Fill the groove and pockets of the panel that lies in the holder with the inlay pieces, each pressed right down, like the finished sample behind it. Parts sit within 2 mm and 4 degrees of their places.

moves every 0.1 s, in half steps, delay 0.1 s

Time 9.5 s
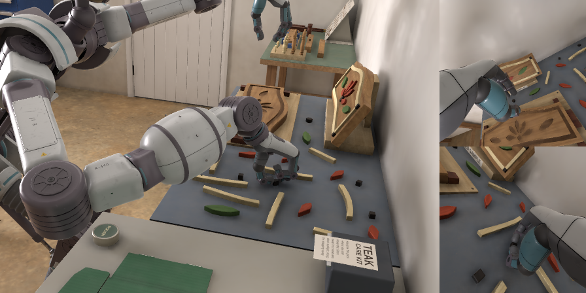C526 R543653505506600501596494527000t524542633i527571635m509553589e427621426 L538574593500600500401500513026t522465653i530419654m506419654e486562701

R500498500m500500497
R500492500m500501497e500490497
R500482500 L496502507
R498470499 L492506522500502500500
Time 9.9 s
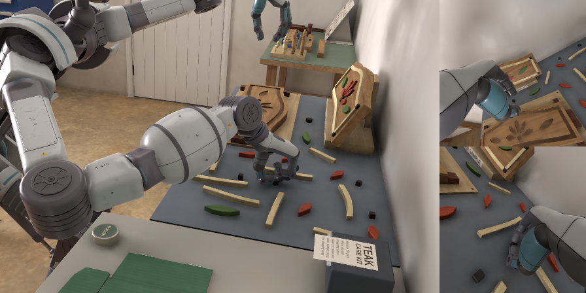C526 R543652505506600501596494527000t524542633i527571636m509554584e428620426 L538574593500600500401500513026t522465653i530419654m506419654e486562701

R493456512500496500500 L486512548500504500500
R486438533500490500500t500501500i500498500 L478518577500506500500
R474442564500478500500t500500501i500500501m500500510 L469524601500508500500
R461464595499466502500t500503501i500497501e533492514 L464526616499510502500e413536599
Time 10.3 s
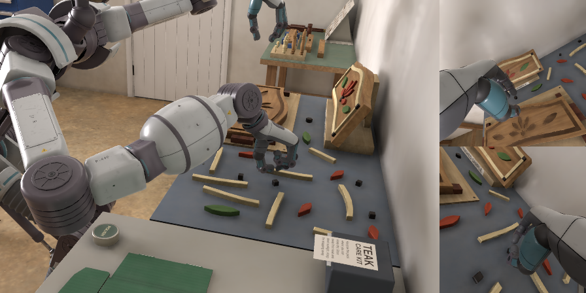C526 R542643508506600501595494530000t524544632i528568635m509555583e430617426 L535576602500600501401500516026t522465653i530419654m506419654e480566710

R454488612499456502500t500504501 L462528619499510502500e399536601
R450496617500450503500t500505500 L463528620500512500500e393538593
R457500599500454503500t500504500 L470526600500510500500e402532575
R478502552502474501500t500500499i500498499 L484514551
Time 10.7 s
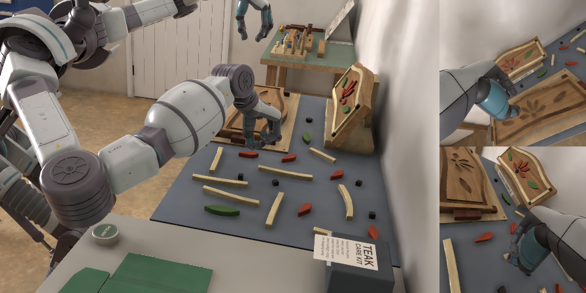C526 R532638530505600502582495558000t524548633i528566636m509554593e437617430 L527582628501600500403501524026t522465653i530419654m506419654e459574732

R495504512t500501499i500497499m500500498 L495504512500502503500
R504502495m500499496
hold
Ri500498499m500500496
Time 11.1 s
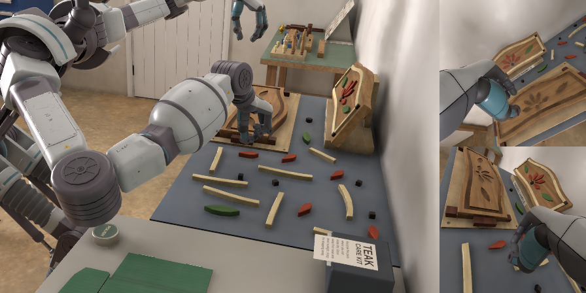C526 R529639537505600503575495566000t524548633i528565636m509554591e440618432 L525584634500600500404500527026t522465653i530419654m506419654e452576736

Rm500500497
R502500491500502500500t500500499i500500499m500500498
R506500477500504500500t500495500i499507500m500500502
R514500455500514500500t500489501i498514500m500499504
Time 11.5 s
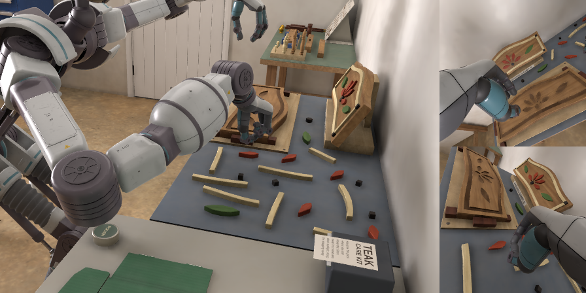C526 R530638537504600503575495566000t524548633i528565636m509554587e440618432 L525584635500600500404500527026t522465653i530419654m506419654e452576736

R520500428500524500500t500488501i498515500m500499504
R526500408500532500500t500492500m500500503
R529500395500540500500m500501503
R531504396498540499500t500499500e459484474
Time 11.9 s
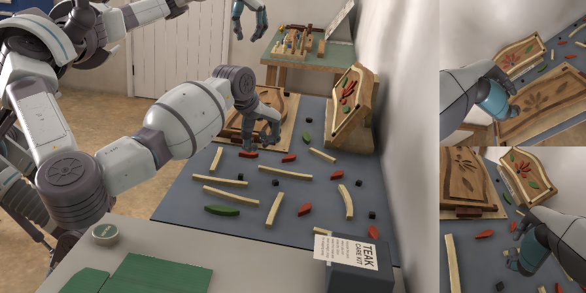C526 R534638522505600503585495553010t524536633i526580635m509553591e433617428 L525584634500600500404500527026t522465653i530419654m506419654e452576736

R529512405498534499500m500501501e464486478
R522518430498524499500
R510524462498512499500
R503520487498504499500
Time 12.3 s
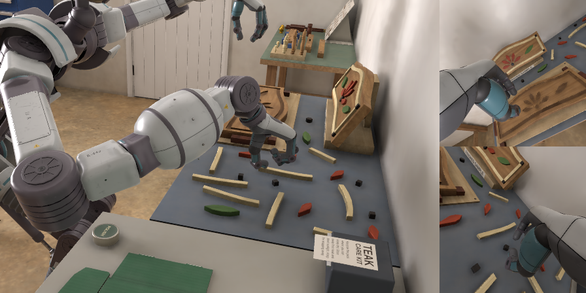C526 R540641502505600502595495530012t524535633i526581635m509554593e426615423 L525584634500600500404500527026t522465653i530419654m506419654e452576736

hold
R502500501
R502498501500500500500
R500500500
